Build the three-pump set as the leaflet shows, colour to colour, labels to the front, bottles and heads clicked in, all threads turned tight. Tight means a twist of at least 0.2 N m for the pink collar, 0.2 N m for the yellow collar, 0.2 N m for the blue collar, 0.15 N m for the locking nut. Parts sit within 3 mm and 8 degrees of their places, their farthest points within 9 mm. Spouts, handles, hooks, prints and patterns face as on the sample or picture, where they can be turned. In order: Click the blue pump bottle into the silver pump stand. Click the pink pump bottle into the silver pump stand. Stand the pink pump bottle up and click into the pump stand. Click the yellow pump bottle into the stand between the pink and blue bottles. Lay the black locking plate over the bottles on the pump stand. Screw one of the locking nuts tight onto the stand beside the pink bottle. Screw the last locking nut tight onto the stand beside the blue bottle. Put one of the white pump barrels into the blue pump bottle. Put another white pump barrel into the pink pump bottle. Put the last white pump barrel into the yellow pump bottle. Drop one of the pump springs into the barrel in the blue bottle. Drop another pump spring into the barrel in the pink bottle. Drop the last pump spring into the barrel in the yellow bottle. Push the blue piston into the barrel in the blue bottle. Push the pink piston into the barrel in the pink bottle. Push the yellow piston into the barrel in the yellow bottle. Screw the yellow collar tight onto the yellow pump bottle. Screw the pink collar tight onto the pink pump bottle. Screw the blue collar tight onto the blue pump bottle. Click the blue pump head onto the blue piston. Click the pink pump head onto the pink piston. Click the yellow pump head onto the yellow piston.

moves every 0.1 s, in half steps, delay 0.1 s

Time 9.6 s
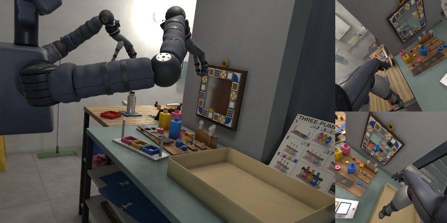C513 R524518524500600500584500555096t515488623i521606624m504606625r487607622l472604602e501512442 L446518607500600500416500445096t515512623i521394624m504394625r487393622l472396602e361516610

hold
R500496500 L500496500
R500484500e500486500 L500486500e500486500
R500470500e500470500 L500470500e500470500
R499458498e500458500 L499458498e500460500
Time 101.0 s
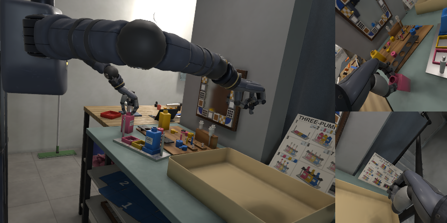C513 R575539467540590517584457533000t521544580i518547624m506544575r490540566l478539560e489498385 L459584599500600500402500480020t515471624i524435625m506436625r490459565l479461559e365504619

L500484500r500500497l501499497
L500466500500504500500t502479493i499511497m499509496r500500497
L500446500500514500500l501499498
L500432500500524500500r500500497l500500498
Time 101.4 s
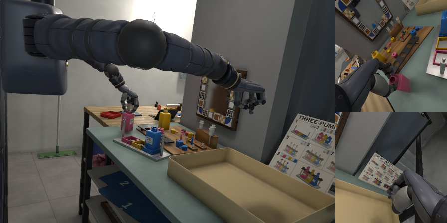C513 R575539467539590517584457533000t521544580i518547624m506544575r490540566l478539560e489498385 L460581599500600500402500481017t516469623i524437625m506437624r490460561l479460556e364503619

L501430497500530500500i498511496l500500498
L501438493500534500500r500499497l500500498
L503446489498538501500
L505448484498538501500l500499498
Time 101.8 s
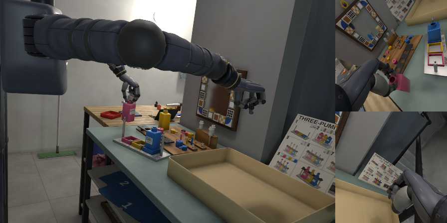C513 R575538467540590517584457533000t521544580i518547624m506544575r490540566l478539560e489498385 L460567598500600500400500502016t516469624i524437625m506437624r490459558l479460553e359501618

L507450478500538500500
L508456471500538500500r499499499
L508460464500538500500
L510464459500538500500
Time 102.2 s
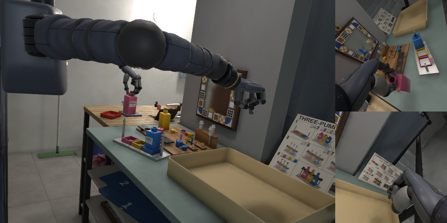C513 R575539467540590517584457533000t521544580i518547624m506544575r490540566l478539560e489498385 L461557595500600500404500527016t516469624i524437625m506437624r490459557l478459551e361500618

L511472456500538500500
L513478452500538500500
L513484451500538500500e545488504
L513486451500536500500e549488504
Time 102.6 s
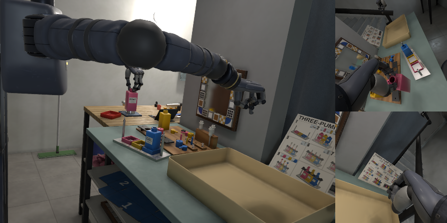C513 R575538467540590517584457533000t521544580i518547624m506544575r490540566l478539560e489498385 L463550584500600500417500556016t516469624i524437625m506437624r490458556l478459551e368499620

L513492448498536501500e549490504
L512496446498536501500
L513500448500538500500
L513504448500538500500
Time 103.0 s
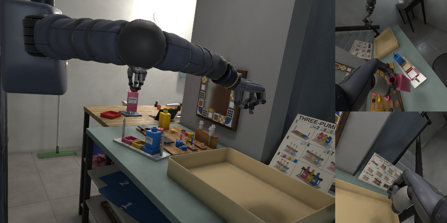C513 R575538467540590517584457533000t521544580i518547624m506544575r490540566l478539560e489498385 L466548573500600500436500577016t516469624i524437625m506437624r490458556l478459551e379496621

L513510448500536500500
L513516451500536500500
L511524456500536500500
L509532461499538498500e555508489
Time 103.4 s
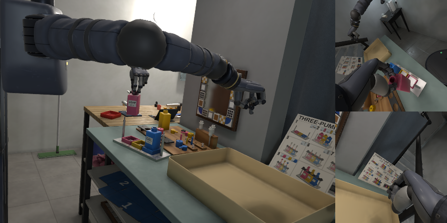C513 R575539467540590517584457533000t521544580i518547624m506544575r490540566l478539560e489498385 L469549563500600500457500590016t516469624i524437625m506437624r490458556l478459551e392497620

L507542469497538499500
L504550478500536500500
L502562487500532500500
L502568495500528500500
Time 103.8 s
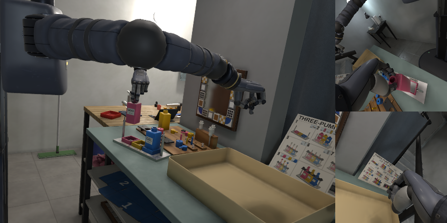C513 R575539467540590517584457533000t521544580i518547624m506544575r490540566l478539560e489498385 L471559555500600500487500599016t516469624i524437625m506437624r490458556l478459551e403500617

L499558498500518500500
L499540498e511514494
L500520500e504504498
L500506500e502500499
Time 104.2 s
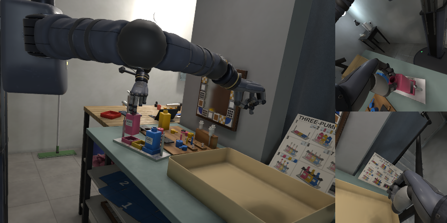C513 R575539467539590517584457533000t521544580i518547624m506544575r490540566l478539560e489497385 L471571554500600500501500600016t516469624i524437625m506437624r490458556l478459551e408506615

Le500500500
L500498500500502500500
hold
hold
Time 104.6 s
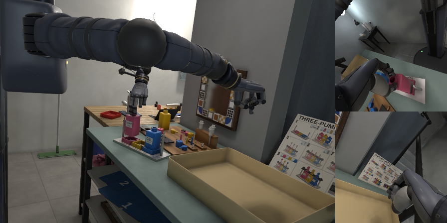C513 R575539467540590517584457533000t521544580i518547624m506544575r490540566l478539560e489497385 L471572554500600500502500600016t516469624i524437625m506437624r490458556l478459551e408506615

L497512499t502476491i497513495m500511496r500499500
L497526499501504502500t503470487i497517494m500514494
L498534501t503469486
L501532502t503468485i497518493m500515493r500499499
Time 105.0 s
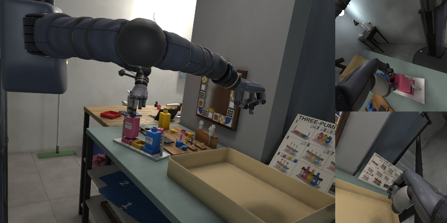C513 R575538467540590517584457533000t521544580i518547624m506544575r490540566l478539560e489497385 L471575554499600500503500600016t515469624i524438625m506438625r490457556l478459551e409508615

L500526500t503468486
L500518500
L498514501
L498514501
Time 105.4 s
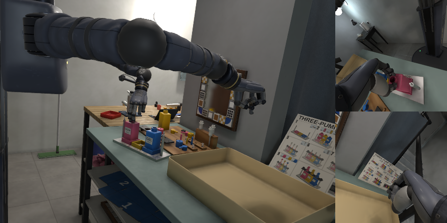C513 R575539467539590517584457533000t521544580i518547624m506544575r490540566l478539560e489497385 L471580554499600500504500600016t515468624i524438625m507437625r490457556l478459551e410510614

L498518501
L498524501
L499530503e508504498
L499534503e504508498
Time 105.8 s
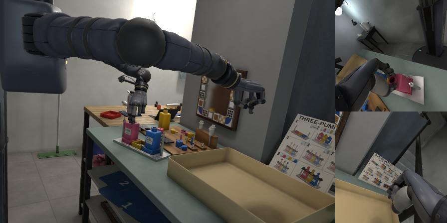C513 R575538467540590517584457533000t521544580i518547624m506544575r490540566l478539560e489497385 L471581553500600500504500600015t515469624i524438625m507438624r490457556l478459551e410511614

L499532503e505510497
Le501514497
hold
hold
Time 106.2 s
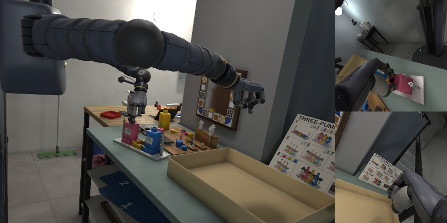C513 R574538467540590517584457533000t521544580i518547624m506544575r490540566l478539560e489498385 L471582554500600500503500600016t515469624i524439624m507438624r490457556l478459551e410511614

L498522501
L498512501
L498502501
L498496501
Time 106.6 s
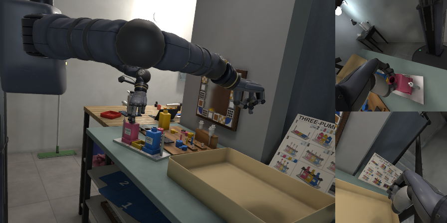C513 R575538467540590517584457533000t521544580i518547624m506544575r490540566l478539560e489498385 L471582554500600500504500600016t515469624i524439625m507438624r490457556l478459551e410511614

L500494500
L500496500
Li497517494m498516493
hold
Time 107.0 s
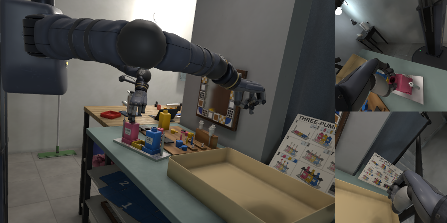C513 R575539467539590517584457533000t521544580i518547624m506544575r490540566l478539560e489498385 L471581554499600500504500600016t515469624i524438625m507438625r490457556l478459551e410511614

Lt503475491i498513496m499512495
Lt501491498i499504499m501504499
Lt500501500i500499500m502499500
Lt500502500i500498500m501498500
Lt500503499i500497499m501497499
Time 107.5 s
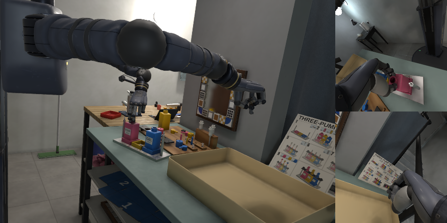C513 R575538467540590517584457533000t521544580i518547624m506544575r490540566l478539560e489498385 L471581554499600500504500600019t515471624i525437626m507436625r490457556l478459551e410511614

Lt500503499i500496499m500496499
Lt500509500i499490500m500490500r500502504l500500503
Lm500492501r500501503l500501503
Lr500502506l501502506
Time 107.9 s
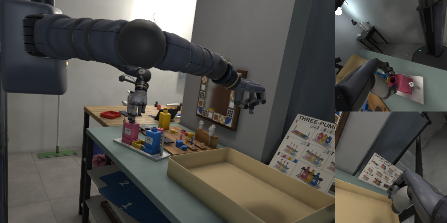C513 R575538467540590517584457533000t521544580i518547624m506544575r490540566l478539560e489498385 L471581554499600500504500600029t514475623i524431625m507431624r490457557l478459552e410510614

Li500499500m499499500r500501504
L498498501r500500504l500500503
L498486501r500500502l500500502
L502472504500498500500r500500502l500500502e497482504
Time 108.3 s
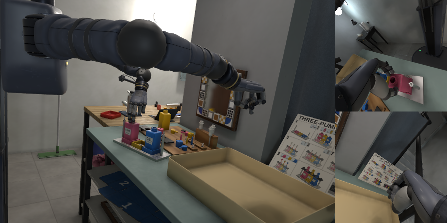C513 R575539467539590517584457533000t521544580i518547624m506544575r490540566l478539560e489498385 L471580554499600500504500600040t514481624i524426625m506426625r490459563l478460557e409510614

L511460521500494500500e492474506
L521456541500486500500r500500502
L532468560499476498500r500501501
L538484573499470498500r500501501
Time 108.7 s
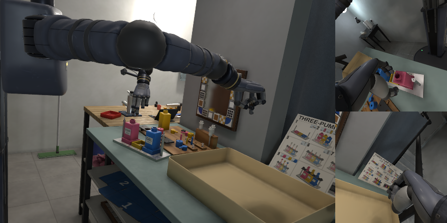C513 R575539467539590517584457533000t521544580i518547624m506544575r490540566l478539560e489498385 L474572560500600500496500600040t514481624i524426625m506426625r490459565l478461559e408506615

L538496577500466500500
L540500576502464499500
L539500574502464499500e490496503
L539500574500466500500e498492501
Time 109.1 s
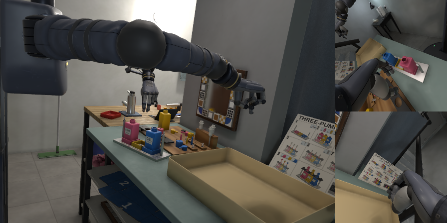C513 R575538467540590517584457533000t521544580i518547624m506544575r490540566l478539560e489498385 L483571577500600500470500596040t514481624i524426625m506426625r490460566l478461559e404506617

L539500574500464500500
L539500574502464499500
L539500574502466499500
L539500574500466500500
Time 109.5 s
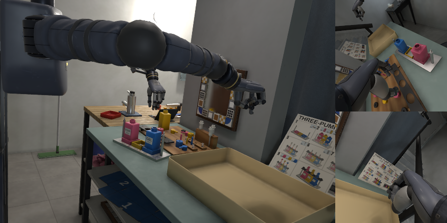C513 R575539467540590517584457533000t521544580i518547624m506544575r490540566l478539560e489498385 L491571593500600500446500584040t514481624i524426625m506426625r490460566l478461559e404505617

L539500574500464500500
L539500574502464499500
L539500574502466499500e522498491
L539500574502466499500e530496489
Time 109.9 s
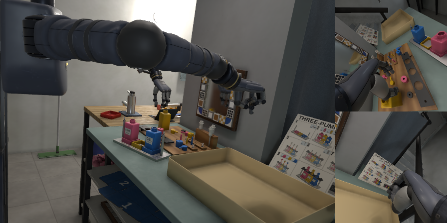C513 R575538467540590517584457533000t521544580i518547624m506544575r490540566l478539560e489498385 L500571609500600500426500567040t514481624i524426625m506426625r490460566l478461559e407507615

L538504573502472499500
L535510567502478499500
L525516548500488500500
L513518525
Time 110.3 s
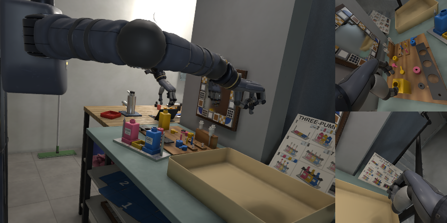C513 R575539467540590517584457533000t521544580i518547624m506544575r490540566l478539560e489498385 L508572624500600500414500552040t514481624i524426625m506426625r490460566l478461559e416508612

L505512509
hold
L499500498
hold
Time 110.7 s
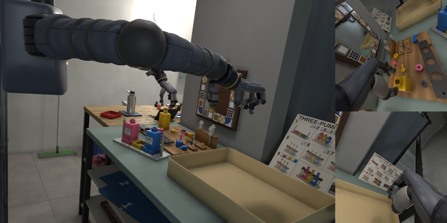C513 R575539467540590517584457533000t521544580i518547624m506544575r490540566l478539560e489498385 L509574626500600500414500551040t514481624i524426625m506426625r490460566l478461559e420510609

hold
L500518500
L497534499500498500500
L497536499
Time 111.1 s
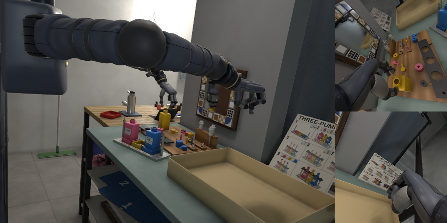C513 R575539467540590517584457533000t521544580i518547624m506544575r490540566l478539560e489498385 L509577626500600500414500551040t514481624i524426625m506426625r490460566l478461559e420511609

L498526501
L500514500
hold
hold
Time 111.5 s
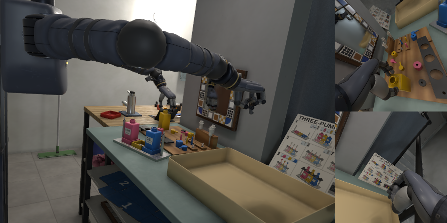C513 R575539467540590517584457533000t521544580i518547624m506544575r490540566l478539560e489498385 L508582626500600500414500551040t514481624i524426625m506426625r490460566l478461559e421514608

hold
Lt501492500i500508500m500508500
L500500500t501489500i500512500m500511500
Lt500489500i500512500m500511500
Lt500492500i500505500m500505500
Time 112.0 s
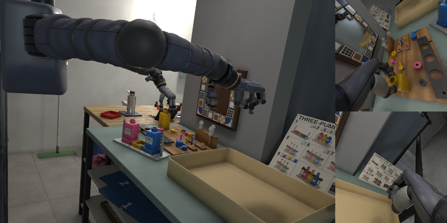C513 R575539467540590517584457533000t521544580i518547624m506544575r490540566l478539560e489498385 L508582626500600500414500551023t515473624i524435625m506435625r490460566l478461559e421514608

Lt500502500i500501500m500499500
Lt501494498i499504498m500503498r500500499l501500499
Lt502485495i498508497m500507497r500500497l501500497
Lt502479493i498510496m500509496
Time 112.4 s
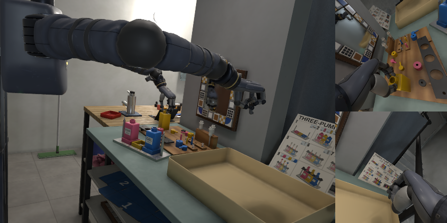C513 R575539467540590517584457533000t521544580i518547624m506544575r490540566l478539560e489498385 L508582626500600500414500551018t515471624i524438625m506437624r490460565l479461559e421514608

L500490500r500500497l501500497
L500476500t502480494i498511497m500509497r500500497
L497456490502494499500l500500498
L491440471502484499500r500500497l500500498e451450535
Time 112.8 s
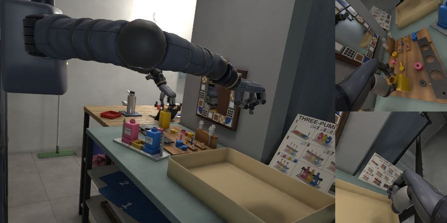C513 R575539467539590517584457533000t521544580i518547624m506544575r490540566l478539560e489498385 L508580626500600500414500551017t515470624i524438625m506438624r490460562l479461555e420513609

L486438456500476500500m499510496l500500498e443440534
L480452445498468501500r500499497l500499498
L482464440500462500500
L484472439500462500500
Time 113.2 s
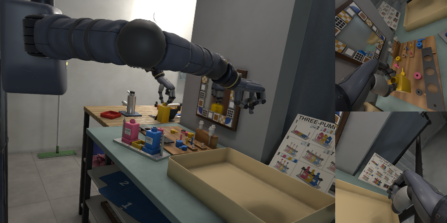C513 R575538467540590517584457533000t521544580i518547624m506544575r490540566l478539560e489498385 L505567616500600501405500532014t515468624i523439625m506439625r490460558l479460553e409502615

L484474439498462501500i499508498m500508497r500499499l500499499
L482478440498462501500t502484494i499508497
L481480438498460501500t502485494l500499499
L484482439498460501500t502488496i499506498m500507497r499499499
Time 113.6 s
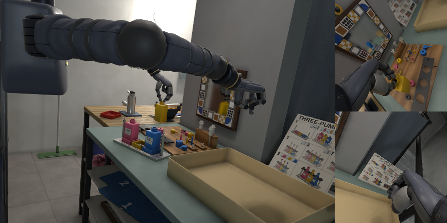C513 R575539467539590517584457533000t521544580i518547624m506544575r490540566l478539560e489498385 L502562603500600501400500504007t514465623i523443624m506440625r490459557l478459552e402492617

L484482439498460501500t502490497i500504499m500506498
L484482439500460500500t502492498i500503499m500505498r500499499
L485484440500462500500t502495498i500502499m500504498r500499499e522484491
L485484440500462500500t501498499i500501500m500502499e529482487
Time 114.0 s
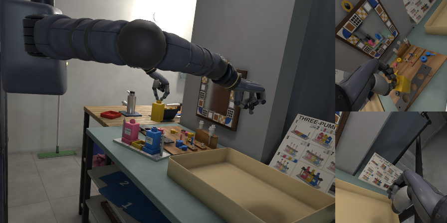C513 R575539467539590517584457533000t521544580i518547624m506544575r490540566l478539560e489498385 L498558590500600500403500475007t515465623i523444624m506441625r490458556l478458551e403487616

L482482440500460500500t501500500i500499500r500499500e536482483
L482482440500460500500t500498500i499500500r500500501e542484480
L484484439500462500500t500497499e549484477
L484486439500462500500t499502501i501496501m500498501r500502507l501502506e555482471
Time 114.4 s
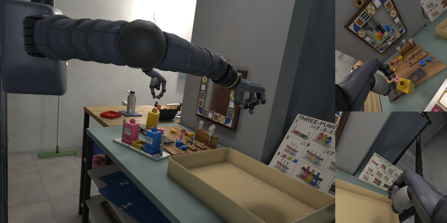C513 R575538467540590517584457533000t521544580i518547624m506544575r490540566l478539560e489498385 L494555577500600500414500448006t516464623i523443624m506442624r490457556l478458551e410483613

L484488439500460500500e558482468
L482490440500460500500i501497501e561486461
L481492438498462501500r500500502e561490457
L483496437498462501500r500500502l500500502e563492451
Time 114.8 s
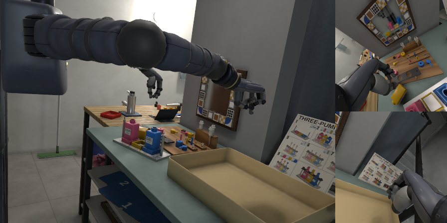C513 R575539467539590517584457533000t521544580i518547624m506544575r490540566l478539560e489498385 L490552563501600501433501426011t515466624i524440626m506440625r490459563l479460557e422480606

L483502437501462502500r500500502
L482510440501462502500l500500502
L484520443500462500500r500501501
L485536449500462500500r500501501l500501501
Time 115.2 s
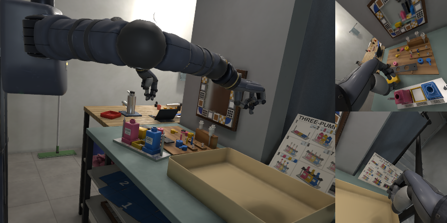C513 R575539467540590517584457533000t521544580i518547624m506544575r490540566l478539560e489498385 L486553550500600501457501410011t515466624i524440626m506440625r490459565l479460559e436479595

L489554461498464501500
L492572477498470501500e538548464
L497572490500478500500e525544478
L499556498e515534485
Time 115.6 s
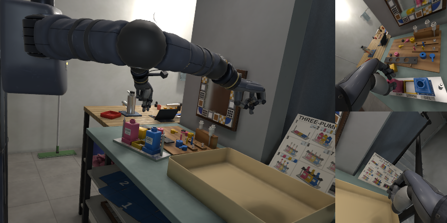C513 R575538467540590517584457533000t521544580i518547624m506544575r490540566l478539560e489498385 L484566543500600500480500402011t515466624i524440626m506440625r490460566l478461560e446488585

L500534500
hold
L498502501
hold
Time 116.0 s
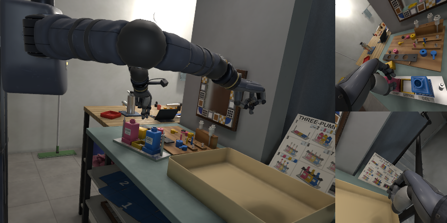C513 R575538467540590517584457533000t521544580i518547624m506544575r490540566l478539560e489498385 L484572543500600500483500402011t515466624i524440626m506440625r490460566l478461560e449493583

L500500500
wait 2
L495494516499500498500t500509501i500491500m500491501
L490490537497502495500t500517501i500483500m500482501
L483488563495506487500t500523500i500477500m500476500
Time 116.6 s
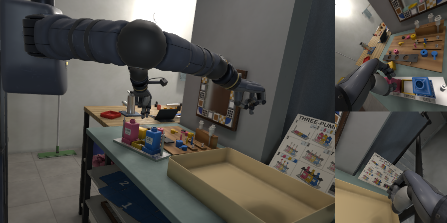C513 R575539467539590517584457533000t521544580i518547624m506544575r490540566l478539560e489498385 L484571545501600500482500402021t515471625i524435626m506435626r490460566l478461560e448493584

L475488578493510479500e426480579
L470492586492512472500e408482587
L469496584490514469500m500498500e385510594
L468506582490516469500e360550596
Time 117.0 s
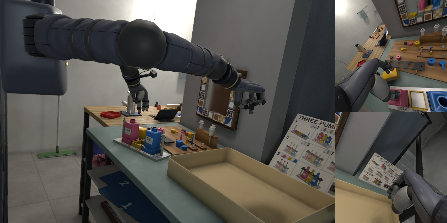C513 R575538467539590517584457533000t521544580i518547624m506544575r490540566l478539560e489498385 L479569561518598494475499403061t514491624i524415626m506415625r490460566l478461560e433489600

L465516584492516468500e346560581
Re499500498 L464526582492514468500e340554561
Re502500499 L464536578490514469500e341550538
L469550566492514468500e357546521
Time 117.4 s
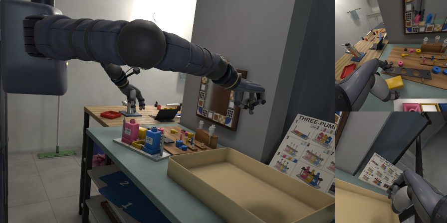C513 R575539467539590517584457534000t521544580i518547624m506544575r490540566l478539560e489498385 L473573578538591484463499407061t514491624i524415626m506415625r490460566l478461560e401500618

L474562554493512470500e387546505
L483572536494510480500e440538498
L492572520497506490500e487532496
L499558507499502494500e507528496
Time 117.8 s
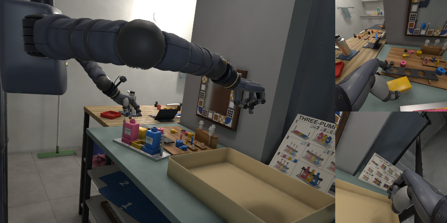C513 R575538467540590517584457533000t521544580i518547624m506544575r490540566l478539560e489498385 L468587588552582476455502411061t514491624i524415626m506415625r490460566l478461560e377509620

L500538500e507524496
L500518500
hold
hold
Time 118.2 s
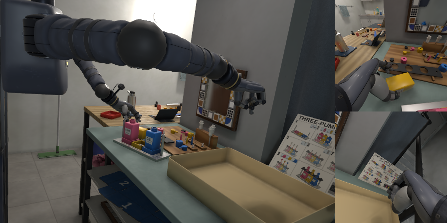C513 R575539467539590517584457533000t521544580i518547624m506544575r490540566l478539560e489498385 L468594589553581476455503411061t514491624i524415626m506415625r490460566l478461560e378514619

hold
L500516500499500498500
L499532503497502495500
L499538503e497528495
